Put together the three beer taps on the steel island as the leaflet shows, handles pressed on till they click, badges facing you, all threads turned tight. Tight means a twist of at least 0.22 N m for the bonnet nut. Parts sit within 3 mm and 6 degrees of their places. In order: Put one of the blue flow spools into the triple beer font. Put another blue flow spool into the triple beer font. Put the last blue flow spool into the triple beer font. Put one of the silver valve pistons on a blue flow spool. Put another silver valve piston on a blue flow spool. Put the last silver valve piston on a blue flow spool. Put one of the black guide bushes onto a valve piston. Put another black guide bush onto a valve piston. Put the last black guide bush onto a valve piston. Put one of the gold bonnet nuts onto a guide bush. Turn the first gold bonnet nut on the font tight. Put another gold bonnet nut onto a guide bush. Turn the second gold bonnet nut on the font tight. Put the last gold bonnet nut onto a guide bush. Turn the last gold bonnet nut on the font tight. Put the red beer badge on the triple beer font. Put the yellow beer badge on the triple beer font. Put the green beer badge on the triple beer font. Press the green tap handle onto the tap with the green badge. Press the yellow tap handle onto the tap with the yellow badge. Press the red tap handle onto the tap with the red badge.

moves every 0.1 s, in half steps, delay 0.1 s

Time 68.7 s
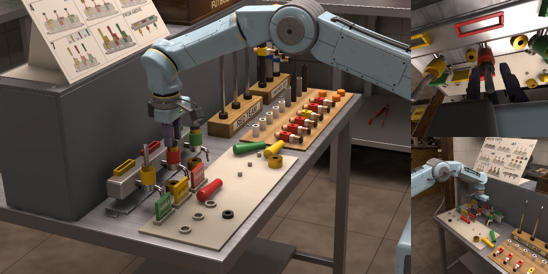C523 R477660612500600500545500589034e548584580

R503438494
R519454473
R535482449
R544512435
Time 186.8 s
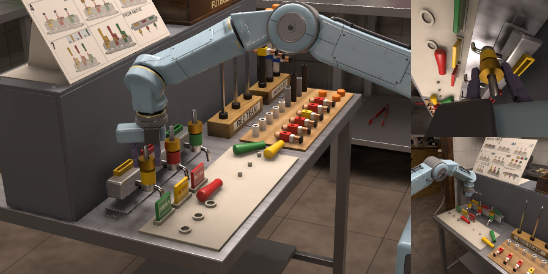C523 R470664589500600500401500513036e545584574

R494500487500606502500
R490500488502606502500
R488500490502606502500
R485500491502610502500
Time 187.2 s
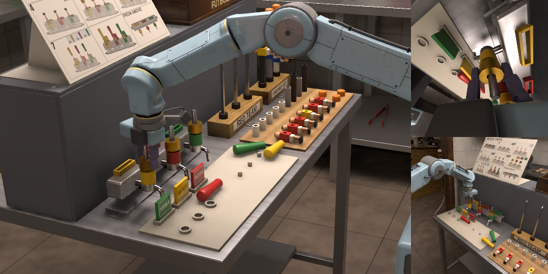C523 R468664586500600499440501580036e543585568

R485498495502610502500
R482498499502612502500
R482498501502610500500
R483498505502612500500
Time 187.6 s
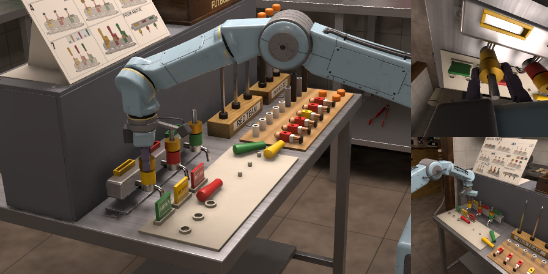C523 R465664585500600499519501598036e540589564

R484498509502612500500
R486498512502610500500
R489498514502610500500
R491498517502612500500
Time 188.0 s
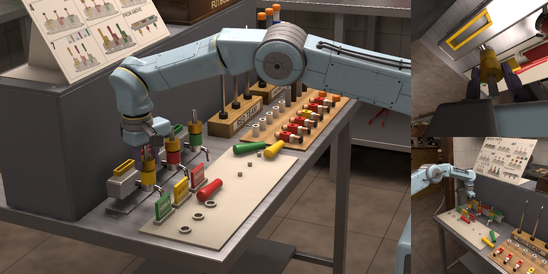C523 R462664588500600499585501552036e537596562

R495498517502612500500
R499498516502610500500
R503498517502608500500
R505498515502606500500
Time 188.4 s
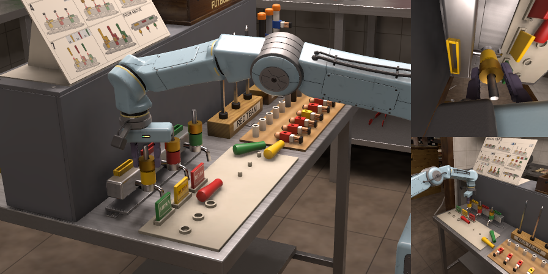C523 R461664591500600499596500473036e536599562

R510498514502608500500
R508498510500586500500
R505498505500546500500
hold
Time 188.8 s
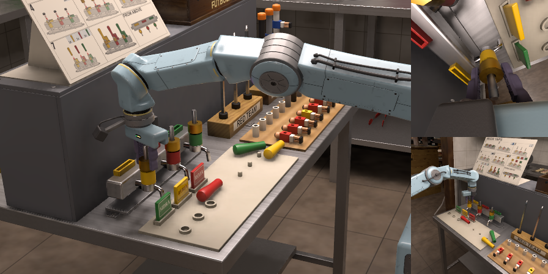C523 R463664593500600500564500423036e536599561

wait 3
R500496500
hold
hold
R500496500500500500510
R498494502
hold
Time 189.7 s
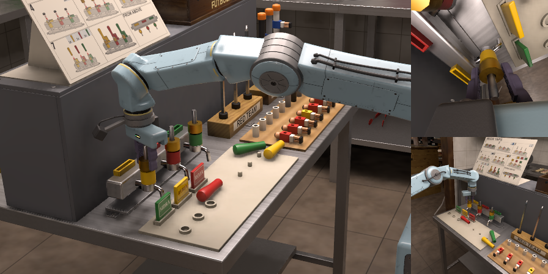C523 R463664593500600500563500423044e536599561

R500502500500492500500
R495502495500456500500
R490500488500416498500
R490502486500398498500
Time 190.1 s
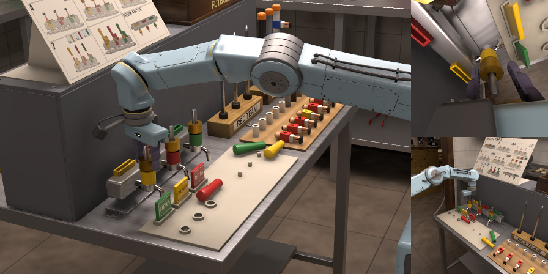C523 R462663593500600500579500439046e536601562

R493502483500394500500
R497500481500390500500
R501500480500390498500
R507500481500388498500
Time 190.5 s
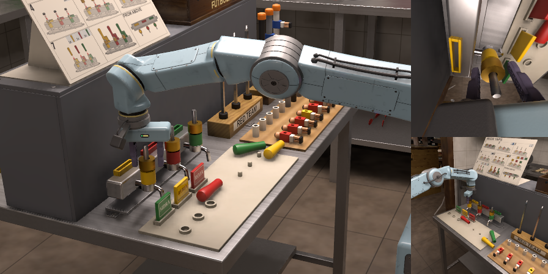C523 R461664589500600500599500515046e536599562

R511500484500388500500
R513498486500386500500
R514500488500390498500
R518500491500388498500
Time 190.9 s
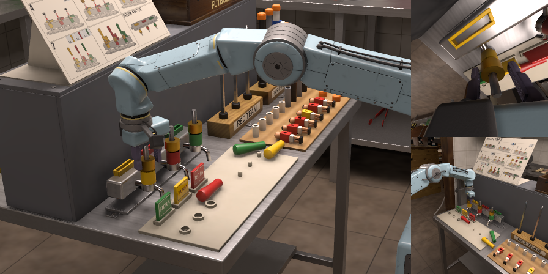C523 R463664586500600500555500583046e538592562

R521498498500388500500
R520500501500390500500
R520500503500390498500
R519500507500388498500
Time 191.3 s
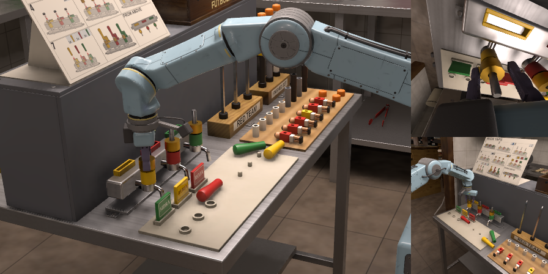C523 R467664585500600500475500597046e542585566

R516500513498388500500
R512500514498390500500
R509500516500394498500
R507500517500394500500
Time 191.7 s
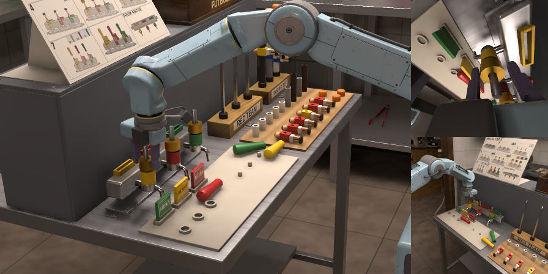C523 R470664587500600500412500547046e545583572

R503502519500396500500
R499500516500422500500
R499500506500464500500
hold
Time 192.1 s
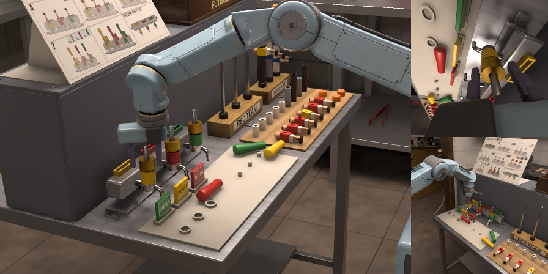C523 R471663591500600500401500485046e546584576

hold
R500500500500500500500
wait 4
R500502502
hold
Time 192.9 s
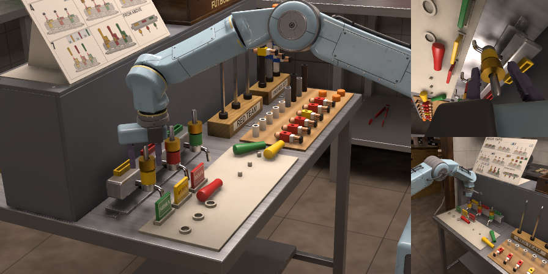C523 R471664591500600500401500483046e546584576

hold
hold
R498500500500500500480
R496500499
hold
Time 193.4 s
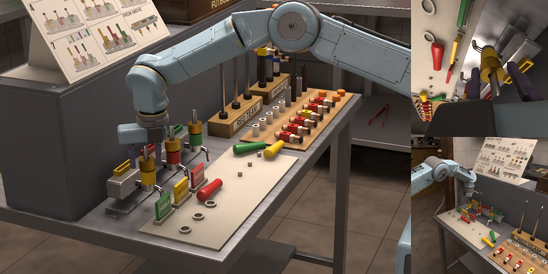C523 R470664591500600500401500483037e546585576

R498500498500508500500
R499500492500542500500
R500500486500580500500
R497500483500600500500
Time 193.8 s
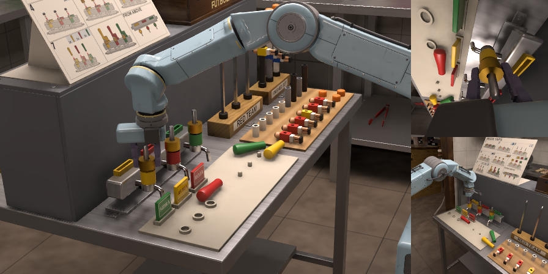C523 R470664589500600500401500514036e545584574

R493500484500604500500
R488500486500608500500
R486500487500612502500
R483500491502612502500
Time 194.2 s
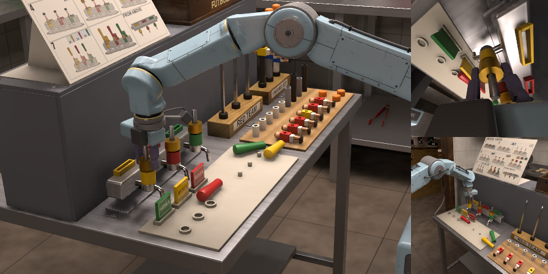C523 R469664586500600499442501581036e543585568

R481500495502610500500
R480498499502612500500
R479498502502612502500
R479498506502610502500
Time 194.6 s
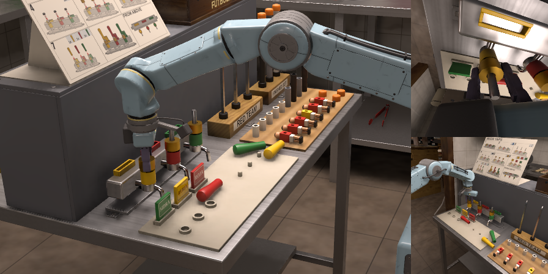C523 R465664585501600499521501598036e540589563

R480498509502612502500
R483498513504610503500
R485498516504612501500
R489498518502612500500
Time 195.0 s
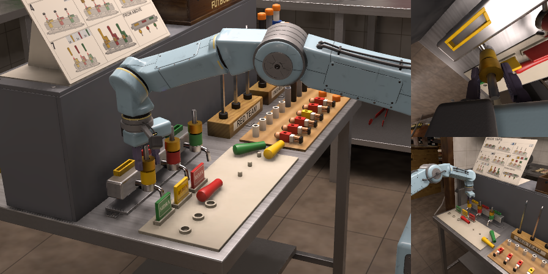C523 R462664587500600499587500549036e537596562

R493498519502610500500
R499498520502610500500
R501498518502606500500
R505498517502608500500
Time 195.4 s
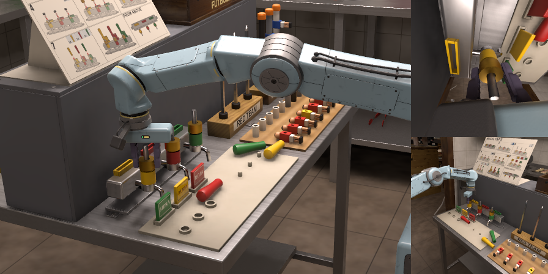C523 R461664591500600499595500470036e536600562

R509498516502606500500
R508498512502582500500
R505498507502540500500
hold
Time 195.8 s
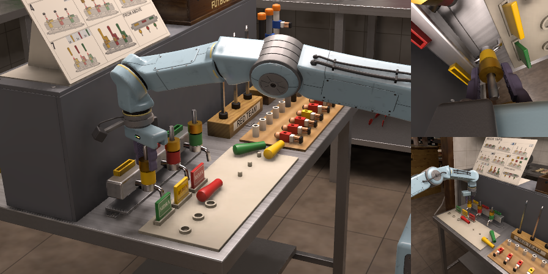C523 R463664593501600500564499423036e536600561

hold
R500498502500500500510
R499498504
hold
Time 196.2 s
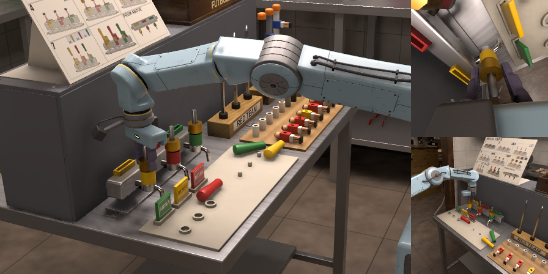C523 R463664594501600500563499422044e536600562

R498500500500492500500
R493500493500454500500
R490500488500414500500
R490500486500394500500
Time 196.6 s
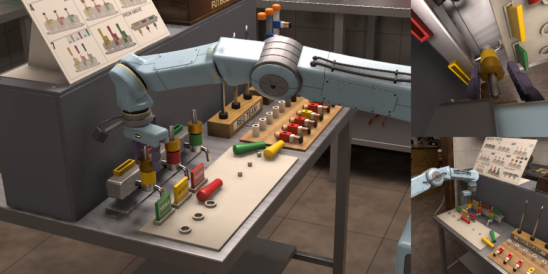C523 R461664592500600500585500447046e536601562

R493500483500390500500
R497500481500394500500
R501500480500392500500
R507500483500394498500
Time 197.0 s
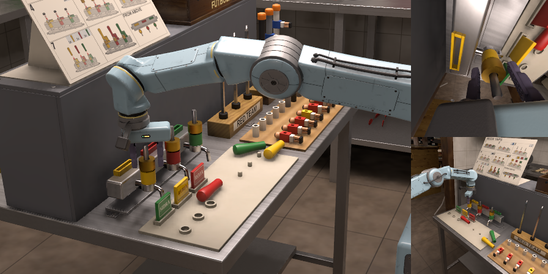C523 R460664589500600500597500525046e536599562

R509500483500392498500
R513500486500392500500
R516500489500390500500
R517500493500392498500
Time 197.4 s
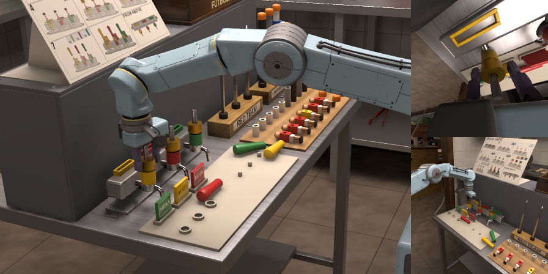C523 R463664585500600500547500588046e538592562

R519500495500392498500
R520500499500390500500
R520498503500392500500
R517500507500392498500
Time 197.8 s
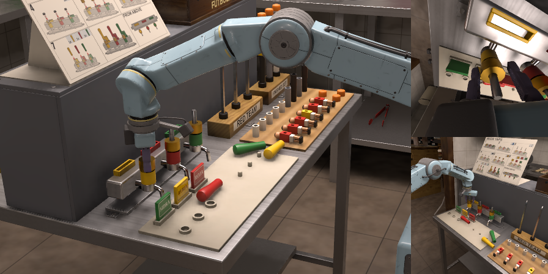C523 R467664585500600500469500595046e542585565

R514500511498392498500
R512502514498394500500
R509500516500402500500
R507500509500438500500
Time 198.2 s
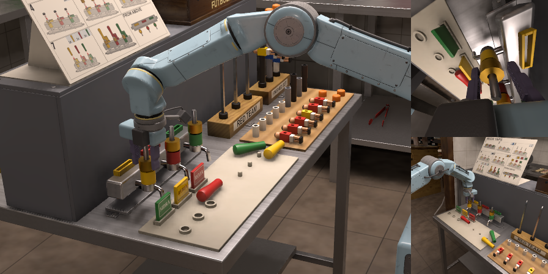C523 R470664588500600500410500545046e544584572

R502500502500478500500
R500500502500496500500
hold
hold
R498500502500502500480
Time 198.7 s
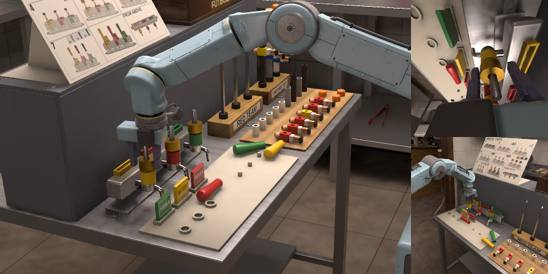C523 R470664588500600500406500535046e545584572

hold
hold
R498500500500506500500
R495500495500544500500
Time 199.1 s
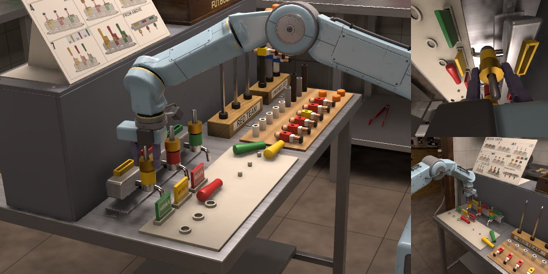C523 R470664588500600500407500536036e544584572

R492500488500584502500
R488500488500606502500
R486500489502610500500
R483500493502610500500
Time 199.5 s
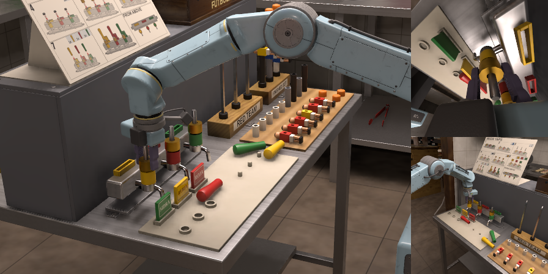C523 R468664586500600499444501583036e542585567

R482500497502610500500
R482500501502608502500
R481500503502604502500
R485500505502590500500
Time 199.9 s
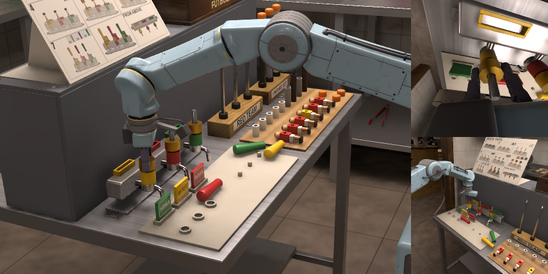C523 R465664585500600499522501598036e539590563

R489500506502572500500
R491500507502554500500
R493500505502544500500
R493498505502540500500
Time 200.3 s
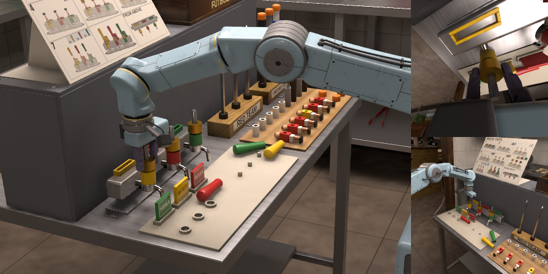C523 R463664586500600499566501575036e538594562

R495498505502538500500
R495498505502538500500
R495498507502540500500
R495498507502540500500
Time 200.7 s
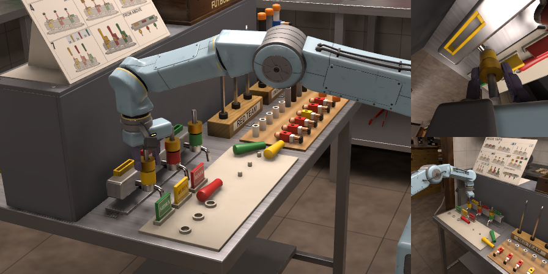C523 R462664587500600499585500552036e537596562

R500500500500496500500
hold
hold
hold
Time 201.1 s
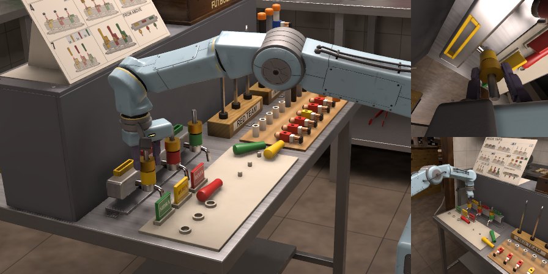C523 R462664588500600499587500550036e537596562

hold
R500500500500508500500
R500500502502516500500
R500500500502514500500
R500500500
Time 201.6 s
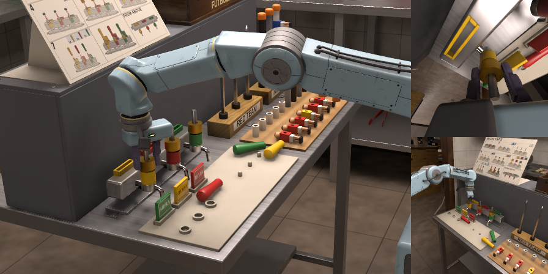C523 R462664588500600500589500545036e537596561

hold
hold
R500500500500504500527
hold
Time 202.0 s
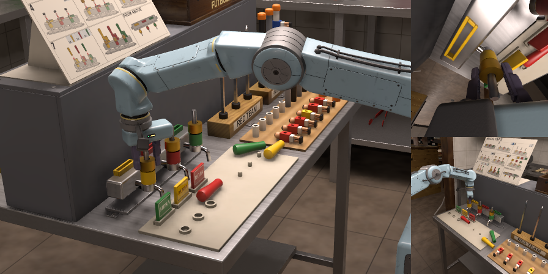C523 R462664588500600500590500544039e537596561

hold
hold
hold
hold
R500492500
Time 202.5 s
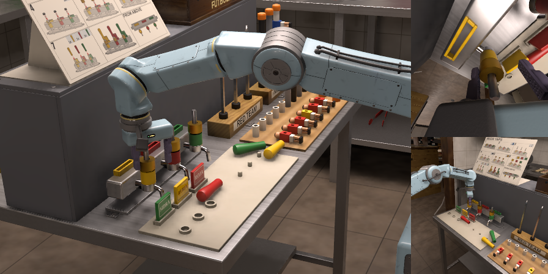C523 R462664588500600500590500543063e537596561

R498476498
R498452498
R498430498
R506432503502496500500
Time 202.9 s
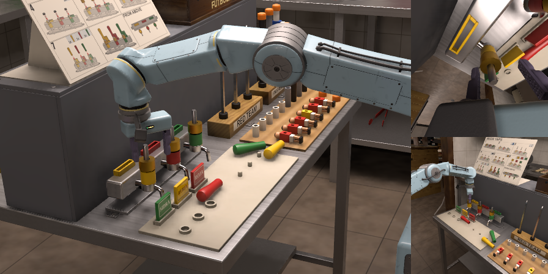C523 R461655588500600500590500543063e538593561

R521456510505488505500
R532474512509480508500
R537480510508480510500
R540496513510476510500
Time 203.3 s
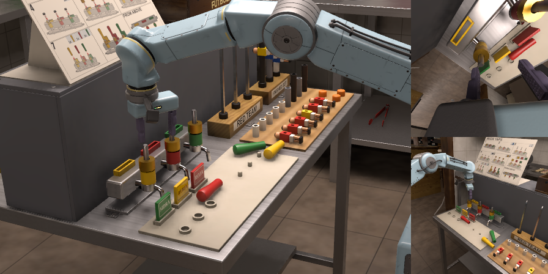C523 R467647589494600505584502553063e544576558

R548514516514472513500
R552524515516470515500
R556528516515466517500
R562534519517462517500
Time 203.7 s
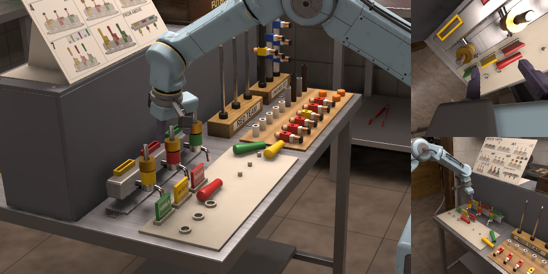C523 R478652593481597513569504572063e553561558

R565538522519460518500
R564552519519462518500
R554568516516468515500
R529568509510480510500
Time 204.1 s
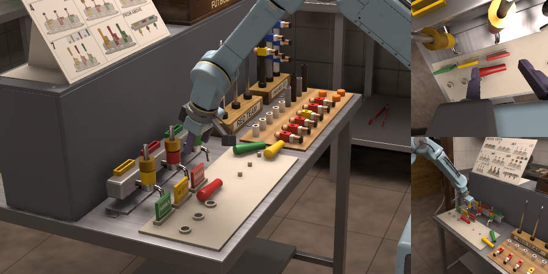C523 R491663596465592518547501588063e559556565

R505554507
R493530503
hold
hold
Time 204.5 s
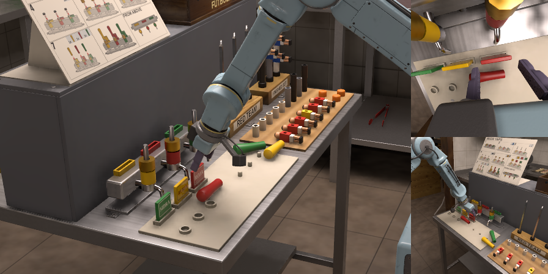C523 R491670597462591519544500590063e557560567

hold
R496510501
R491518503
R489524504
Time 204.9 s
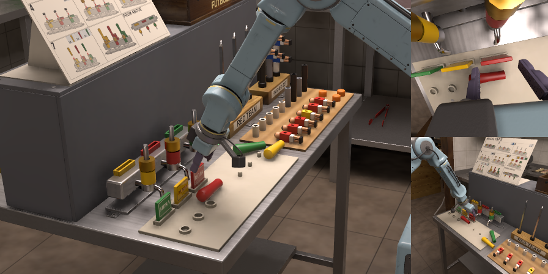C523 R491672598462591519544500590063e556562567

R489524506
R491524505
R493516503
R498510502
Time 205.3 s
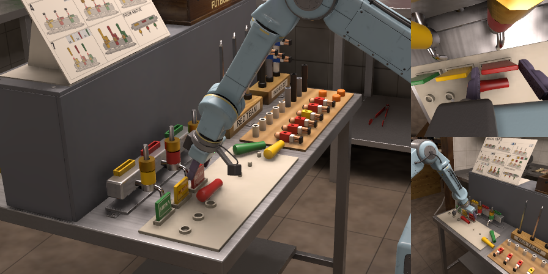C523 R489677598462591519544500590063e553566568

hold
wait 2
R502498502500500500488
R501500504
R501500504
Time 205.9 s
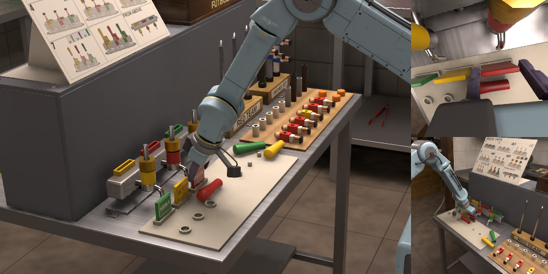C523 R489677599462591519544500590060e553566569

hold
R500500500500500500492
hold
hold
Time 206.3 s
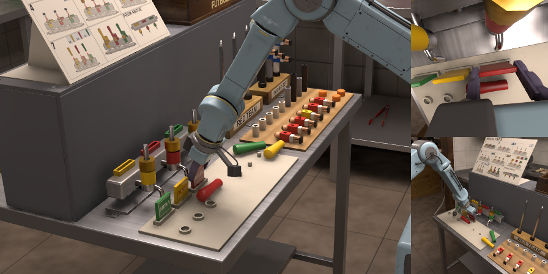C523 R489677599462591519544500590055e553566569

R500484500
R500462500
R500430500
R500406500
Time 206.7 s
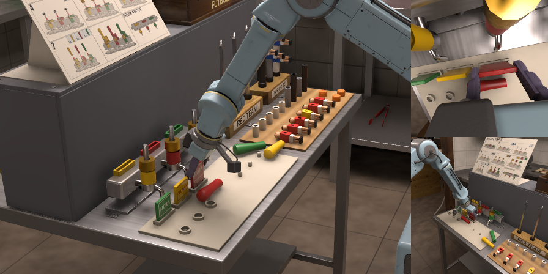C523 R489672599462591519544500590055e556561568

R495392503
R488390508498500498500
R468400519495500495500
R450416530493500493500
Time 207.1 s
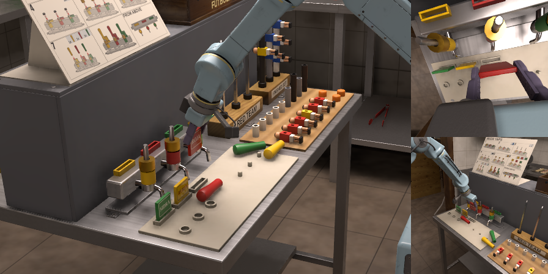C523 R487649601463591518544500590055e564551566

R437440538493500493500
R434462539491500492500
R435482537491500492500
R441500534493500493500
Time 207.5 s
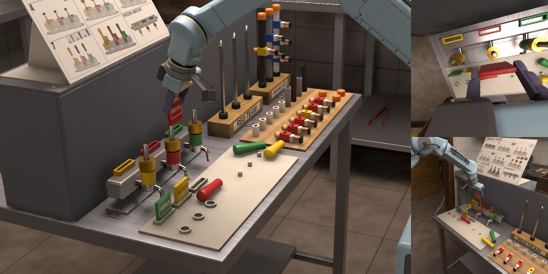C523 R474637609469594512544503590055e558561572

R448512532495500493500
R452524528495500495500
R462548522494500497500
R473568516496500497500
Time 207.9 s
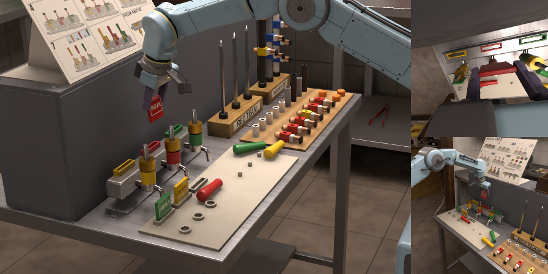C523 R463641615473596508544505589055e548580578

R484566507
R496544501
R500520500
hold
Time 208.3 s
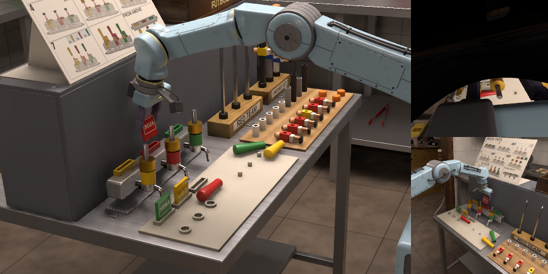C523 R460653617474596507545505589055e546588579

hold
hold
R500500500
R500506498500500498500
R501510496
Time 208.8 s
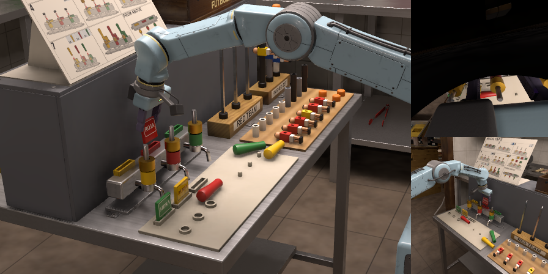C523 R460653617475597507545505589055e546588579

R501512496498502498500
R500510500
R497508504500500498500
R497508506
